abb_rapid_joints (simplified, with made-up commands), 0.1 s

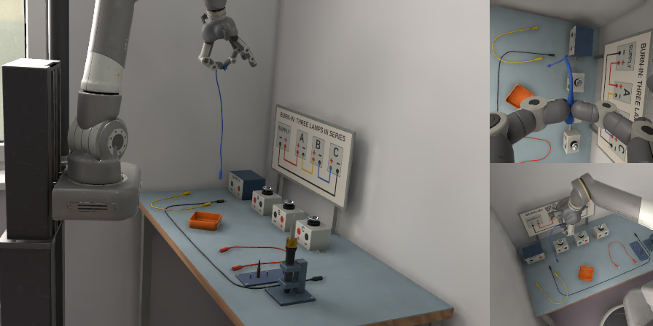R joints -53 4 -3 89 -14 73 7, 411 457 1314, 20 38 -90, 90 29 33, 1, tips 0 -14 158, 30 95 176, 0 10 161, -30 95 176. Torso joints 772. Camera 204 -1486 1487, 15 96 -24, 99 -14 7
MoveAbsJ [-52.6,3.6,-2.8,89.0,-14.3,73.4,7.2], v10, fine, tool0;
g_MoveTo 0.9;
Set_thumb [0.0,-14.1,157.8];
Set_index [30.3,95.4,175.9];
Set_middle [0.0,10.1,160.7];
Set_ring [-30.3,95.0,176.5];
Set_torso [772.5];

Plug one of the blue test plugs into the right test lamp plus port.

MoveAbsJ [-47.5,1.6,-5.4,92.0,-8.4,72.5,-9.4], v400, fine, tool0;
g_MoveTo 0.1;
Set_thumb [0.0,3.1,146.4];
Set_index [30.3,95.5,175.9];
Set_middle [0.0,-18.8,139.2];
Set_ring [-30.3,94.7,176.6];
